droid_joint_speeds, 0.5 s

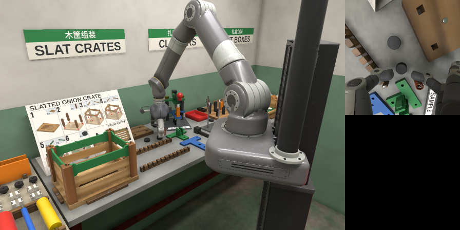R joints 45 41 11 107 -24 39 29, 487 -307 27, 0 0 -100, 45 -89 0, 40, tips 0 -33 158, 30 122 159, 0 31 160, -30 124 157. Torso joints 762. Base. Camera 54 801 570, 29 -89 -34, -95 -31 0

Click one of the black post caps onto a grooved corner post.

[0.01, 0.09, 0.01, -0.02, -0.05, -0.07, 0.07, 0.74, 0.000, 0.000, 0.000, 0.000, 0.000, 0.000, 0.000, 0.000, 0.000, 0.000, 0.000, 0.000, 0.000, 0.000, 0.000, 0.000]
